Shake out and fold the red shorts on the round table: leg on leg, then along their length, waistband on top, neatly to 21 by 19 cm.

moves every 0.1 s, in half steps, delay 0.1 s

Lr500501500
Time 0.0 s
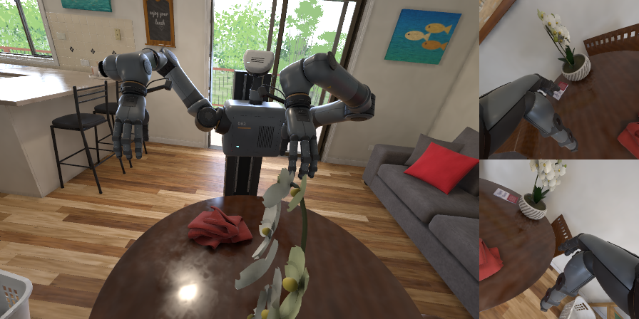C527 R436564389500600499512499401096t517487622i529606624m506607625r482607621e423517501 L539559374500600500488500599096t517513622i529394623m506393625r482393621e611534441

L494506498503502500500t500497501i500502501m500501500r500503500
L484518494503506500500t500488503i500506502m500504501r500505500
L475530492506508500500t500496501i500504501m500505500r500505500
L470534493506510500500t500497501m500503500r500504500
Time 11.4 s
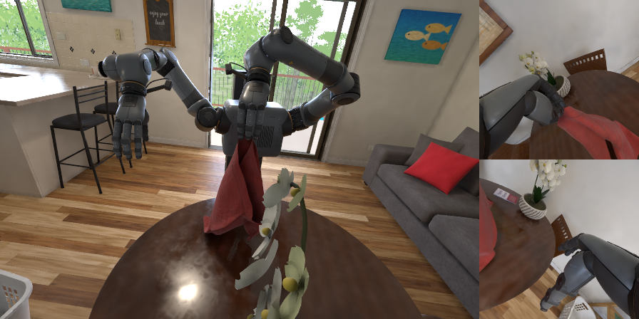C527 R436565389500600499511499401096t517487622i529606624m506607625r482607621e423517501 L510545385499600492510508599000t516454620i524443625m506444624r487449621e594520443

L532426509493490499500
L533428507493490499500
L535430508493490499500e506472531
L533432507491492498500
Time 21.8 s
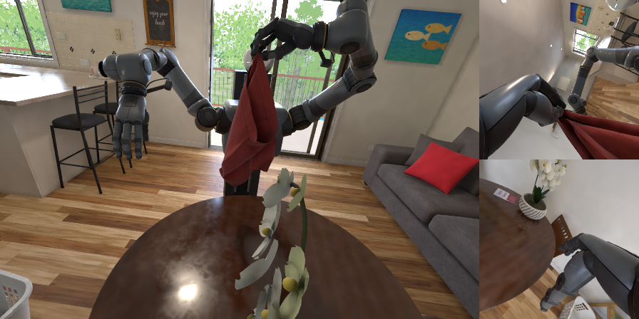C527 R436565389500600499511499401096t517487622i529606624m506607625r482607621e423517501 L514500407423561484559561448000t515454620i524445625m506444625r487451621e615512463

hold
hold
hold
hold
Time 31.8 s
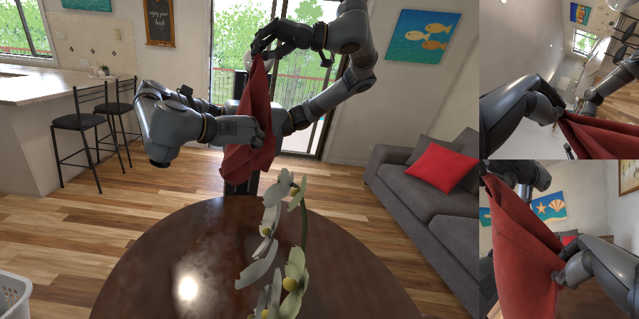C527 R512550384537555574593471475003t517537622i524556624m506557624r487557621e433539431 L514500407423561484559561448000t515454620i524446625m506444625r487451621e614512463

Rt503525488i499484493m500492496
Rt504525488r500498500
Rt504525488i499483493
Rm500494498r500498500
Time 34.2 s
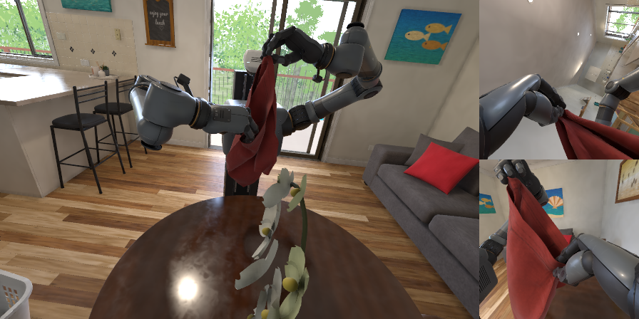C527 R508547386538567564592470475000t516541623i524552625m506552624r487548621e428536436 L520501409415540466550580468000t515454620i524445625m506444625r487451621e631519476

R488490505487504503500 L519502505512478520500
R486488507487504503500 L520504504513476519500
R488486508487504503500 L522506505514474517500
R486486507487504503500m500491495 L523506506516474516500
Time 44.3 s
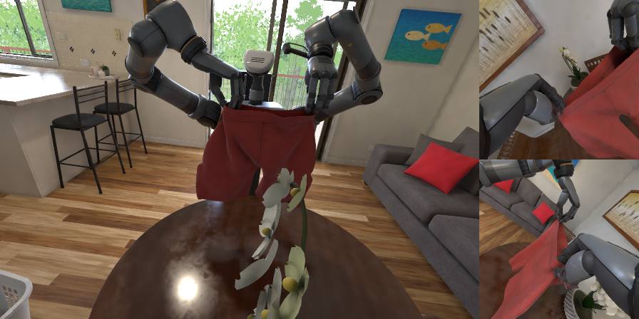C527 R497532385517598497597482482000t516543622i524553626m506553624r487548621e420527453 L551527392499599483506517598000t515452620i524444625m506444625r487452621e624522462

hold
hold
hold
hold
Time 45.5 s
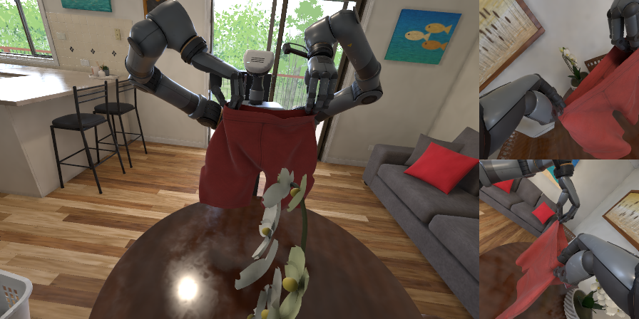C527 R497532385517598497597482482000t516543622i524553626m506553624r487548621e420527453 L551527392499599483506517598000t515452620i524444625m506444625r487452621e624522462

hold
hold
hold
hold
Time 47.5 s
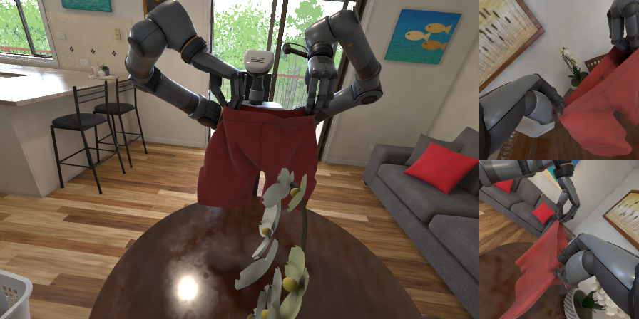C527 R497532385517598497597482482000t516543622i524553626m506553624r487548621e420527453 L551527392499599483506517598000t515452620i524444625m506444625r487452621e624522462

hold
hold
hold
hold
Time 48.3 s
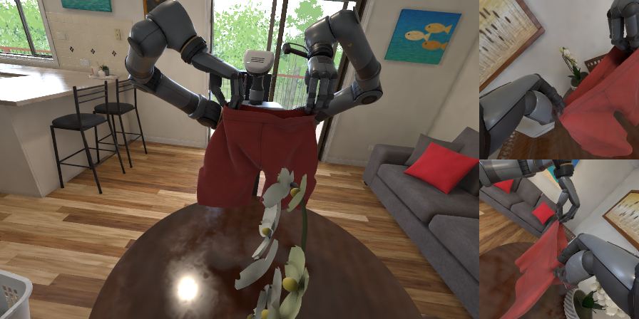C527 R497532385517598497597482482000t516543622i524553626m506553624r487548621e420527453 L551527392499599483506517598000t515452620i524444625m506444625r487452621e624522462

hold
hold
hold
hold
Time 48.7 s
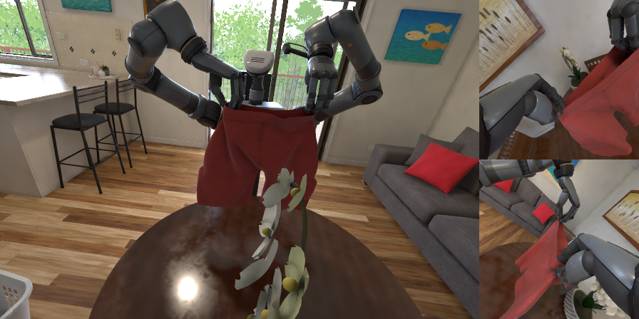C527 R497532385517598497597482482000t516543622i524553626m506553624r487548621e420527453 L551527392499599483506517598000t515452620i524444625m506444625r487452621e624522462

hold
hold
hold
hold
hold
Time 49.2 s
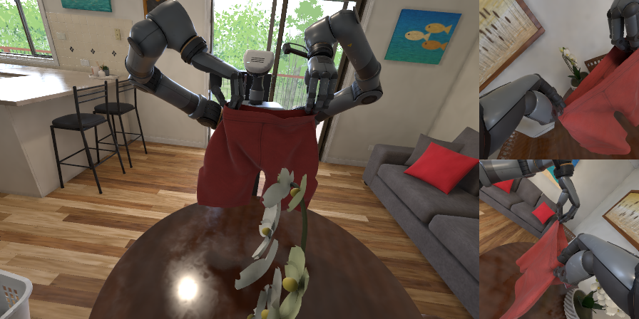C527 R497532385517598497597482482000t516543622i524553626m506553624r487548621e420527453 L551527392499599483506517598000t515452620i524444625m506444625r487452621e624522462

hold
R490524568 L494522566506504500500
R481548638 L485546636513510500500e540506549
R474550693 L479548691514512499500e543504564
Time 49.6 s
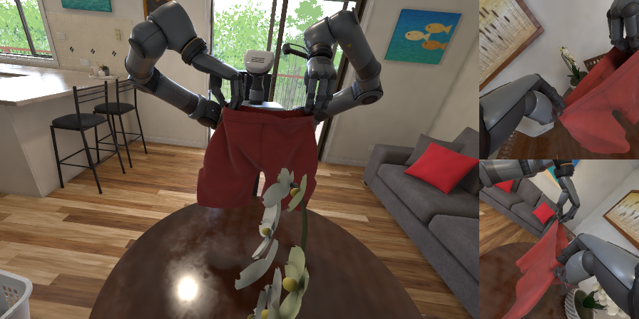C527 R497535390517598497597482482000t516543622i524553626m506553624r487548621e417528456 L550530396499599485507515599000t515452620i524444625m506444625r487452621e626522463

R474544702 L477540702515512497500e534500559
R481540638 L486536635515512497500
R493546555 L496544551517512499500m500511494
R500612497 L503610497514508499500
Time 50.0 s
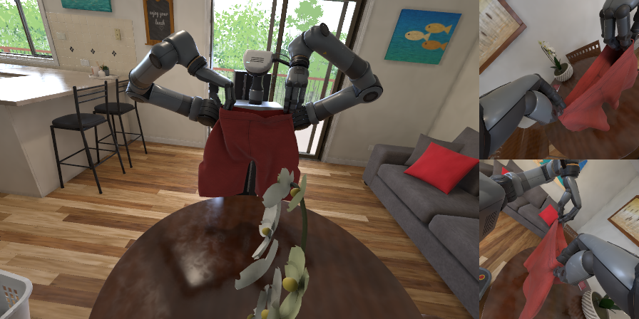C527 R492545428518598495597481482000t516543622i524553626m506553624r487548621e402546481 L545540434500600495517505598000t515452620i524444625m506444625r487452621e634523474

R501676480 L504678480e530544504
R501672477503498503500 L505676475506498500500e524540496
R503632469502496504500 L505638465506496500500
R505604444 L509608442506496500500
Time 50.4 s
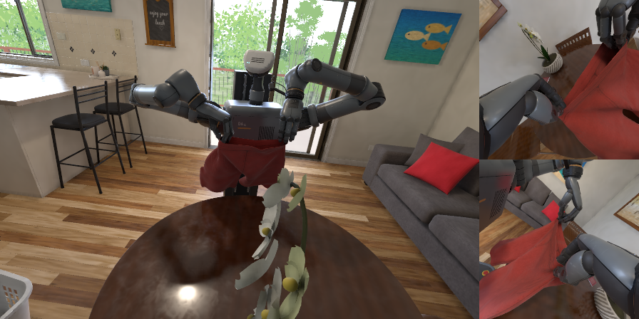C527 R493573424517598497597483482000t516543622i524553626m506553624r487548621e401551487 L546568431501600501518499598000t515452620i524444625m506444625r487452621e637530474

R508588425500498503500 L512594424506494500500
R508576418499498504500 L511582415504494501500
R507570420499498504500 L511576418503494500500
R507566423500498503500 L513572419504494498500e488526458
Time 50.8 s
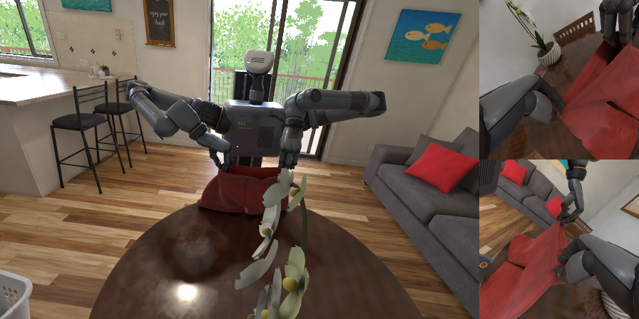C527 R494592411515599498598485484000t516543622i524553626m506553624r487548621e403546475 L548588416501600505515495599000t515452620i524444625m506444625r487452621e637536465

R509564421500498503500e531476419 L511572418506494500500e483526457
R507564420499498504500 L512570417504494501500e482530459
R507560420499498504500 L512568417503494500500e479530459
R509558421500498503500 L512564417503494500500
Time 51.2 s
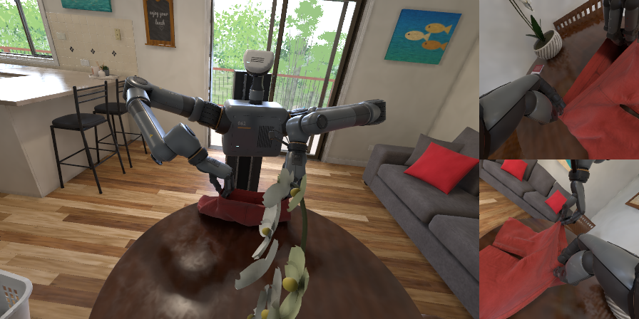C527 R496607392512599499598488486000t516543622i524553626m506553624r487548621e412541454 L550605397501599510510490599000t515452620i524444625m506444625r487452621e632544453

R507554420500498503500 L511560418503494500500
R506552424499498504500 L513558422504494498500
R508546428497498503500 L512552427504494498500
R508542431497498503500 L513548428504494501500
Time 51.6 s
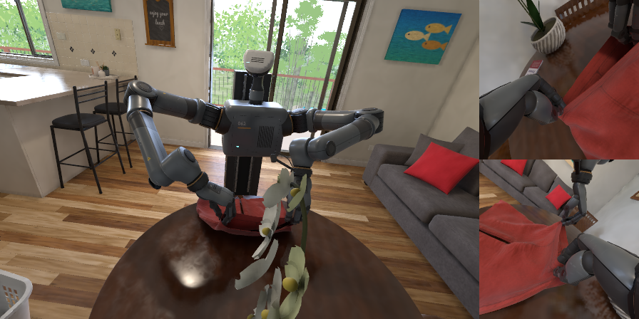C527 R498617378510600500599490487000t516543622i524553626m506553624r487548622e418543442 L551615382501599514506486599000t515452620i524444625m506444625r487452621e627549447

R506538434499498504500 L512544429504494501500
R506534437499496504500 L511540434503494500500
R505528441 L510534438503494500500
R503522453500498503500 L508528450503494500500
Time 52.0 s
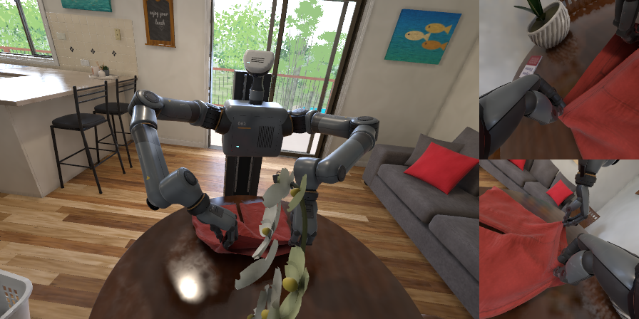C527 R500626362507600500599493490000t516543622i524553626m506553624r487548622e429550429 L553625366500598519502481598000t515452620i524444625m506444625r487452621e619557438

R501514467500498503500 L508520462503494500500
R500506482 L508510478
R498502493499500502500
hold
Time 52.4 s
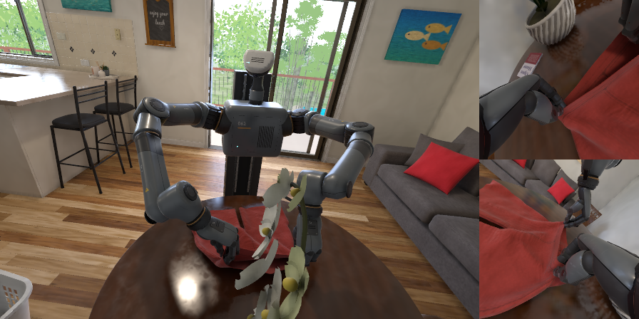C527 R501629356506600500599494491000t516543622i524553626m506553624r487548622e433552426 L554628359500598521499479598000t515452620i524444625m506444625r487452621e616560436

hold
R497502500
L504504498
R497506497 L504508495500500500500
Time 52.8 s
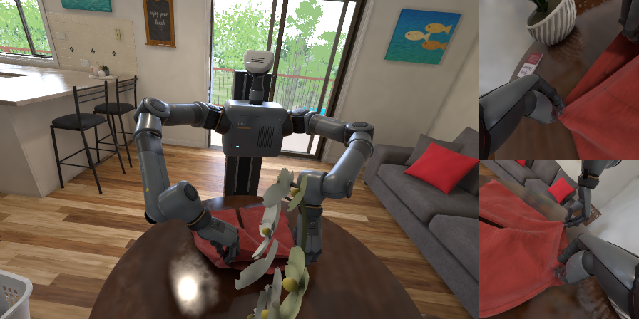C527 R501628356505600499599495491000t516543622i524553626m506553624r487548622e433552426 L554628359500598521499479598000t515452620i524444625m506444625r487452621e616560436

R498512496500500503500 L504512493
R498516493 L506516490503500500500
R499518492500500503500 L506520487
R499520489500500503500 L506522487503500500500
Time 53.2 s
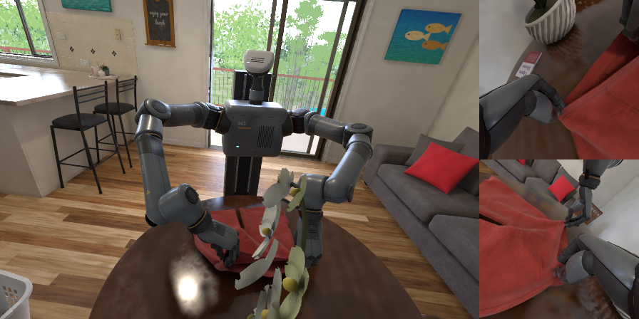C527 R501631355504600500599496491000t516543622i524553626m506553624r487548622e434553425 L554631358500597522499478597000t515452620i524444625m506444625r487452621e615561435

R499520489500500506500 L506524487503500500500
R501520490 L506524487503500500500
R499518492500500503500 L506522487503498500500
R498516493500500503500 L505518488
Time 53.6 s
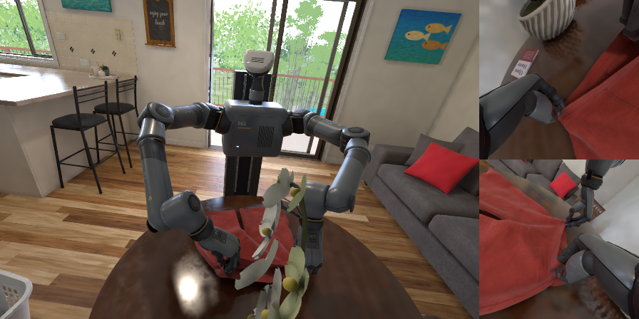C527 R502635353502600500600498490000t516543622i524553626m506553624r487548622e437555423 L555635355500597525499475597000t515452620i524444625m506444625r487452621e612564433

R498514493 L505514491501500498500
L505510494
hold
R497502500
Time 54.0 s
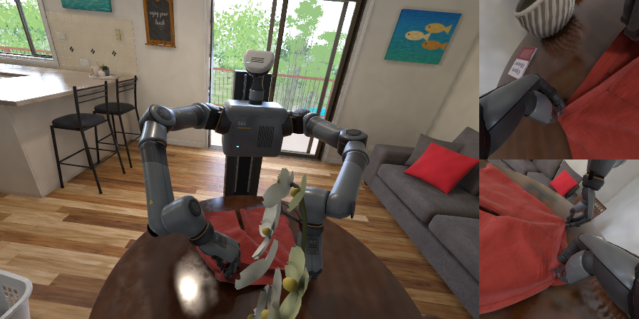C527 R502637351501600500600499490000t516543622i524553626m506553624r487548621e438557422 L555638354500596526499474596000t515452620i524444625m506444625r487452621e610566432

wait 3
Lt505478488
Rt504521491i499483493m500493497r500502500 Lt504485493i499516493m500508496r500498500
Rt502503498i500497497m500502499r499506499 L505500497t502502500i500503498m500500498r499493500
R498500499t501496501i500502499m500502500r499506499 Lt501510503i500500499m500499499r499493500
Rt501488501i501509499m500509500r499507499 L504500495t501518503i501493499m500493499r499490500
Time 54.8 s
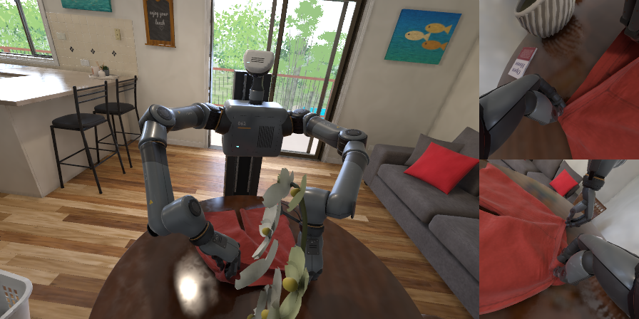C527 R502637351501600500600499490000t517542622i524556625m506555624r487552621e438557422 L555638353500597526499474597000t515454621i524443625m506442625r487447621e610566432

R498500499t500492502i500503499m500504501r499508500 Lt502515503i500497499m500499499r499494500
Rt500488501i501508499m500508501r499510500 L501500498t501515502i501492500m500494500r499491500
Rt500496500i500502500m500502500r499506501 L500500497t500504500i500497500m500498500r500495500
Rt500493500i501507500m500507500r499508501 Lt500506500i501493500m500493500r499491500
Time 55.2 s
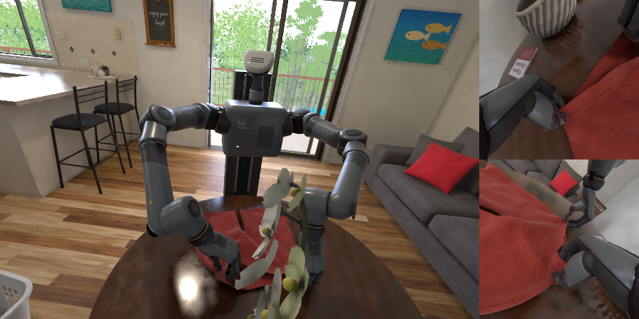C527 R501637351501600500600499491013t517532624i525562624m506561625r486561620e439557421 L555638353500597526499474597016t517471624i525438624m506438624r486439621e610566432

R500498500t500499500i500501501m500502500r500502500 Lt500500499i500498500m500497500r500497500
Rt500494500i501506500m500507500r499507500 L501498498t500506500i501493500m500493500r499493500
R501496498t500498500i500502500m500502500r500502500 L500496497499500502500t500502500i500498500m500497500r500498500
R502488491500500497500t500493500i501507500m500507500r499507500 L502488494493502502500t500507500i501493500m500493500r499493500
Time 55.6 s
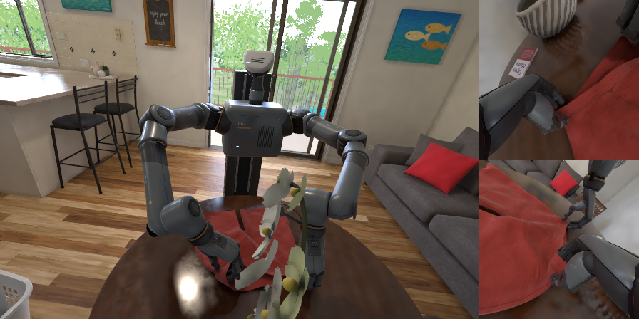C527 R501636351501600500600499490024t517526624i525567625m506568625r486568621e439557421 L555637352500597526499474597027t517475623i526431624m506431624r485431621e610566432

R503480484500500494500t500498500i500501500m500501500r500501500 L505480491487506500500t500502500i500498500m500498500r500498500
R504472483498500493500t500493500i501506500m500506500r499506500 L506470490484508500500t500507500i501493500m500493500r499493500
R506468484498500493500t500498500i500501500m500501500r500501500 L506468490484508500500t500502500i500498500m500498500r500498500
R503464487499500492500t500493500i501507500m500507500r499507500e504492498 L508464491484508500500t500507500i501494500m500494500r499494500
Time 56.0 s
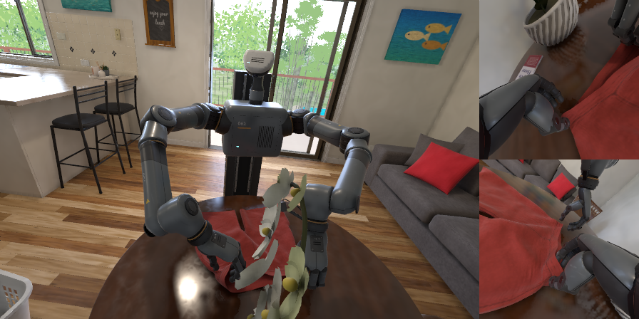C527 R502631347505600499599495490034t517521624i526572625m506572625r485573621e440557421 L557632350501599516504484599038t517480623i526426624m506426624r485426621e613564434

R503462490499500492500t500499500i500501500m500502500r500501500e503488500 L508460494486508501500t500502500i500498500m500498500r500498500
R502458494499500492500t500494500i501506500m500507500r499506500 L509456495485508503500t500506500i500495500m500495500r499494500
R501454498501500493500t500499500i500501500m500501500r500501500 L510456498483508501500t500502500i500498500m500498500r500498500
R502450501499500492500t500493500i501506500m500506500r499506500 L510452501484508500500t500505500i500495500m500495500r500495500
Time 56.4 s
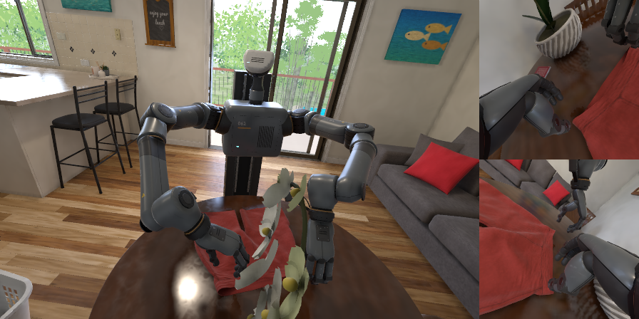C527 R503624346511599499599489491042t517518624i526576625m506577625r485576621e440555421 L558624348500600505509495599045t517484623i526422624m506422625r485422621e617561436

R502448507498500493500t500498500i500501500m500501500r500501500 L510446501486508501500t500502500i500498500m500498500r500498500
R501446511500500494500t500493500i501506500m500506500r499506500 L510444503485508503500t500505500i500496500m500495500r500496500
R501444514501500493500 L510446503486506504500m500497500r500497500
R499464510500500494500t500496500 L507464504493504502500
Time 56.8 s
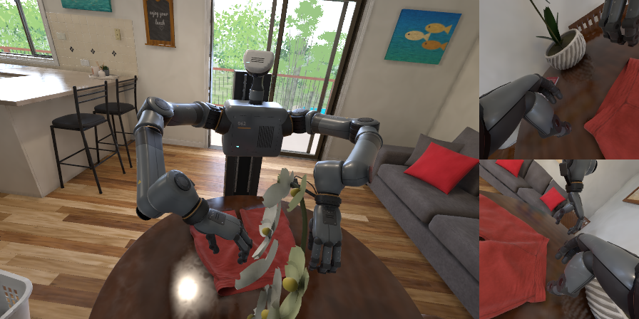C527 R504612347516599498598484491051t517513624i527580625m506581625r484581621e437551424 L560613348499600493515507599053t517488623i527419624m506418625r484418621e623556441

Rr500502500 L502486501497502500500
Ri500501500
hold
R502500501 L502500501
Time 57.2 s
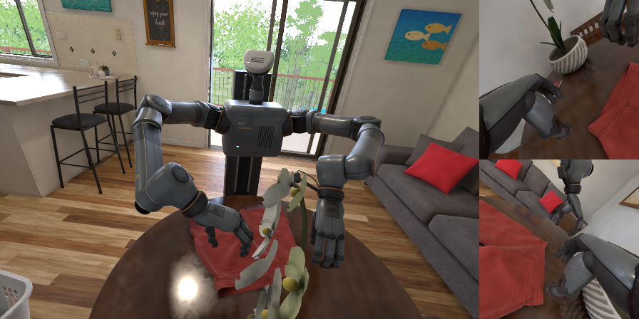C527 R504609348517598498598483491057t517510624i527583625m506583625r484584621e435550425 L561610348499600491516509598057t517490623i527417624m506417625r484416621e625555442

R505498512500498500500 L502500507496502502500
R509498523500496500500t500501500r500499500 L504502511492506501500
R513500532500496503500i500499500m500499500 L505504512489508501500
R513500534500496503500i500500499 L504504514487508503500t500499500m500501500r500501500
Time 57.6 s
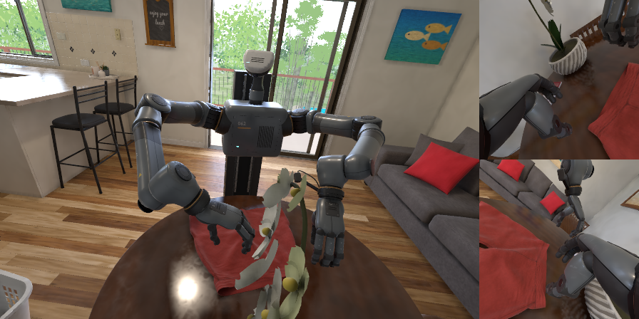C527 R505609351517599499598483492057t517510624i527583625m506583625r484583621e434549426 L561610349498599487519513597057t517490623i527417624m506417625r484416621e626555444

R515500538500494500500t500505500i500498500m500498500 L506504515487508503500
R516500540500494500500t500502500r500499500 L504504517485510503500m500501500
R518502544502494501500t500505500i500497501m500498500 L503504515485512503500i500501500r500501500e522496524
R520502545500494503500t500499500i500499500m500499500r500498500 L503506515483512501500t500499500r500501500
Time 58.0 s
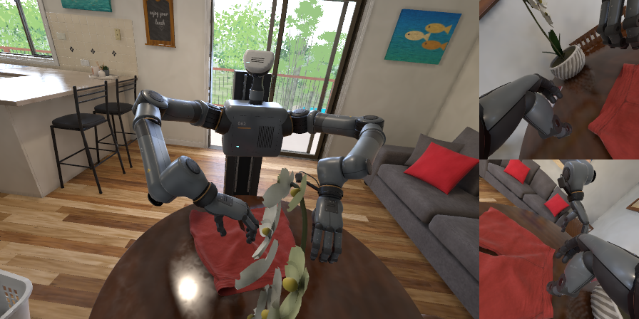C527 R508609359516599499599484496052t517513624i527582625m506582625r484582621e431547429 L562611352495597477525524594055t517489623i527417624m506417625r484417621e631556448

R521502546500492503500t500499500 L504506514482512503500t500495500i500503500m500501500
R523502550502492501500t500499500i500499500m500499500 L503510515482512503500t500499500i500501500m500501500r500501500
R526502550502492501500r500499500 L503508513482514503500t500496500i500503500m500502500r500501500
R527502552499492502500i500499500r500499500 L501508511482516503500t500501500i500501500r500502500
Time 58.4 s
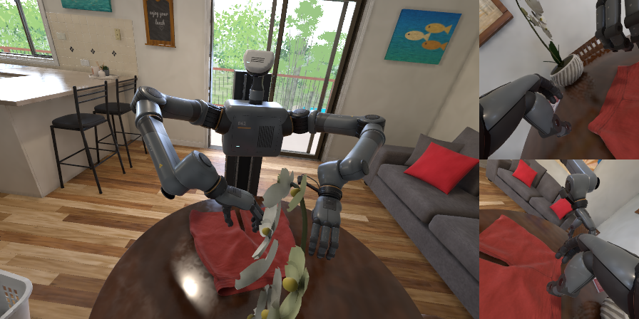C527 R513610370515599500599485501051t517513624i527580625m506581625r484581621e429545431 L563612355491593464533537587052t517487624i527419624m506418625r484418621e636556453

R532504553500494503500t500505500i500498500m500498500 L499510507483518504500
R533504554500494503500t501500500i500499500m500499500r500499500e503484505 L499512504485522506500t500501500
R536504554500494503500t500504500i500497500m500498500r500499500e507480504 L497514503488524505500t500499500m500501500r500501500
R539506556500494503500t500501500i500499500m500499500r500498500e507486501 L497514503488524505500i500501500m500502500r500501500
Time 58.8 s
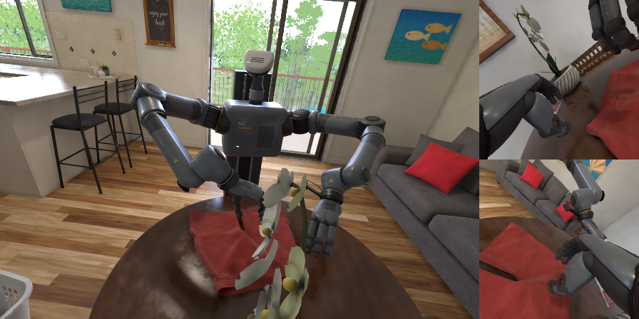C527 R520610381513599500599487507047t517515624i526579625m506579625r484580621e428542433 L562615356482588456544548576051t517487624i527420624m506419625r484420621e639558457

R542506556500494503500t500501500 L497514503486524504500t500495500i500503500
R542506556500494503500 L497514500486524504500t500498500i500502500m500502500r500502500e473452480
R545508556500494503500 L496514502492524501500t500494500i500503500m500502500e465450476
R546508554500494503500i500499500m500499500r500499500 L495518503500524494500t500499500i500501500r500502500e458454470
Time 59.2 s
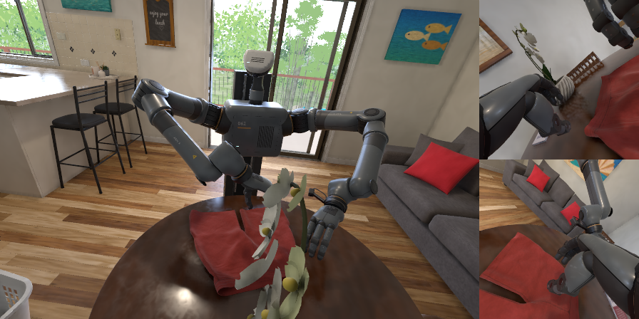C527 R530612395510599501599490511045t517516624i526578625m506578625r485578621e432538432 L561618356470582452556556561045t517483624i526423624m506422625r485421621e634548453

R544508553500494503500 L496516499502524488500t500496500i500502500
R542510553500494503500r500499500 L494516500504522485500t500501500i500499500r500502500
R541512550500494503500t500501500m500499500r500499500 L493516499506522484500i500501500m500501500
R540512546499494502500t500501500i500499500r500499500 L493516499508522484500t500501500i500499500m500501500
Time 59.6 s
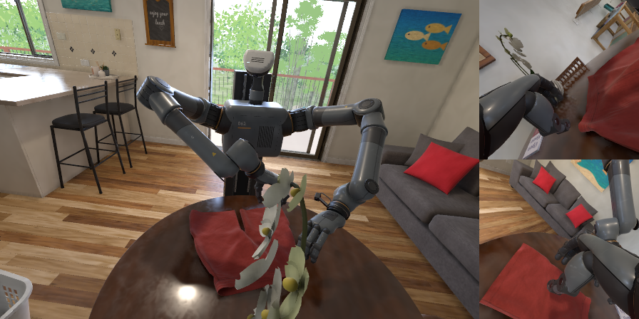C527 R539614406508600502598492516044t517516624i526577625m506577625r485578621e437536429 L560622356470586459571549551042t517482624i526423624m506423625r485423621e623539447

R537514546497494503500t500504499i500497499m500498499 L494516498508520484500i500501500
R532514543499496504500t500501500i500499500m500499500r500499500 L494516498507518482500i500499500r500501500
R528514539500496503500t500501500m500499500 L494516500507514482500t500496500i500502500m500501500
R526516535499496502500r500499500 L493514499508510481500t500499500
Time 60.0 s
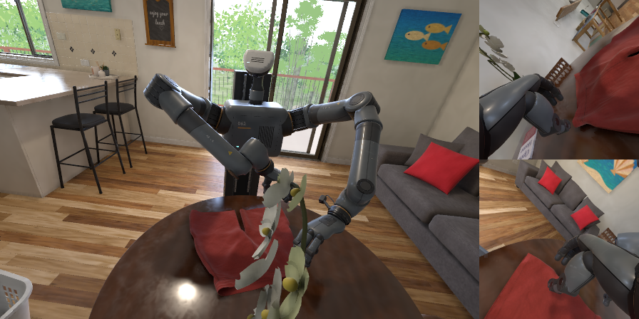C527 R546617415505600501598495519041t517518623i526575625m506576624r485577621e443534427 L559625356475591467582538543042t517482624i526423624m506424625r485424621e615535443

R523522532500496503500m500499500 L494514498508508481500t500496500m500501500
R518528531500496503500i500499500r500499500 L494514498507508482500t500501500m500501500r500501500
R517532527499498504500t500501500 L496514499507510482500
R516536524r500499500 L496514499506508484500m500501500
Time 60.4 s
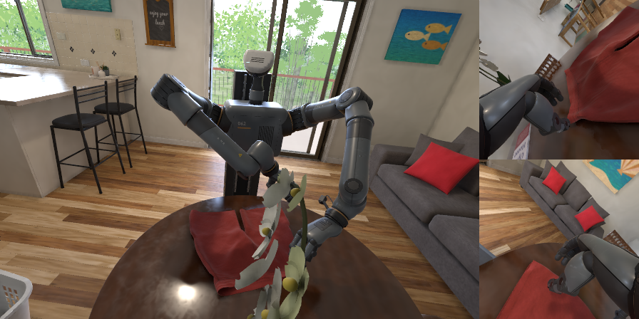C527 R550622421503600501598497522041t517518624i526575625m506575625r485576621e449533425 L558629356485595474589524539038t517480624i526425624m506425625r485425621e604532439

R513536522499498502500i500499500 L496512499507506485500
R512534520499498502500r500499500 L496510499506506487500
R510532516499498502500m500499500 L494510498505506488500
R508528515500498503500 L496508499503506490500
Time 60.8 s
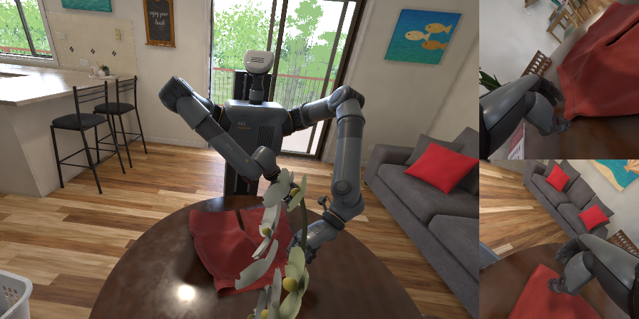C527 R553629426501600500597499523039t517519624i526574625m506575625r485575621e456534422 L557631356494598479593513535039t517481624i526425624m506426624r485425621e595531436

R504516508 L497504500504504493500
hold
R500500500 L500500500
hold
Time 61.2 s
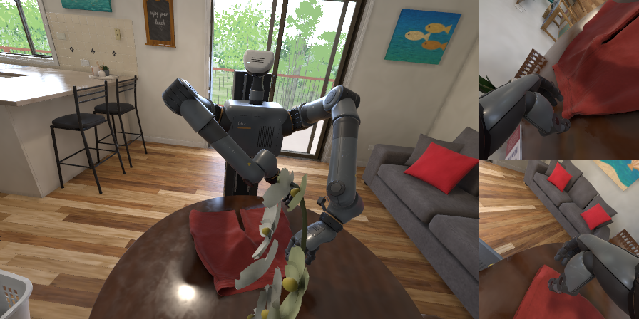C527 R554632427500600500597500524039t517519624i526574625m506574625r485575621e459535421 L557632356498598481594508534039t517481624i526425624m506426624r485425621e591531435

R500502500 L502502501
R501512498 L499514504500502497500
R501526498 L498526506502504494500
R503530500 L496530505
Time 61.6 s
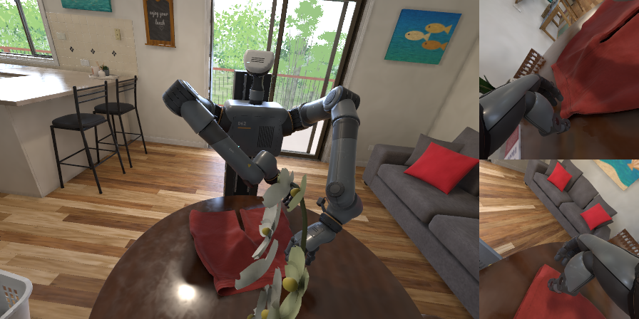C527 R554634427500600500597500524039t517519624i526574625m506574625r485575621e459536421 L557634357499598481594507533039t517481624i526425624m506426624r485425621e591531435

R500528500 L499528504
R500522500 L499524504
R500518500t500503500i500498500m500498500r500498500 L500518503t500498500i500502500m500502500r500502500
R500510500t500506499i500496499 L497510500t500496500i500501500m500501500r500505500
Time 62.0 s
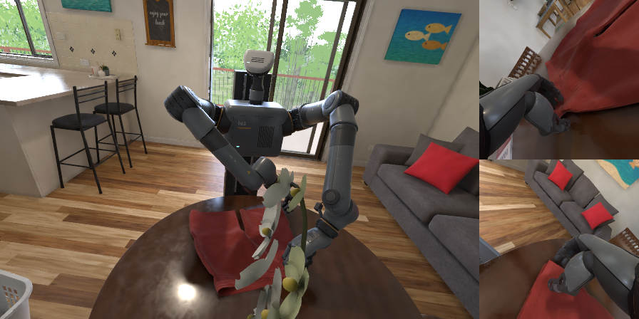C527 R554640427500600501597500524039t517519624i526574625m506574625r485575621e461540419 L556640357500598482595506532039t517481624i526425624m506426624r485425621e590535433

R497502500t500502500i500498500m500498500r500497500 Lt501488498i500506499m500503499r500505500
R496500499t500503500i500498500r500495500 L496500499t500497500i500504500m500503500r500503500
R496500499t501511498i499493499m500496499r501494500 L496500499t500493499m500503500r500503500
R496500499t500503500i500496500m500496500r500497500 L496500499t501486497i499508499m500505499r500503500
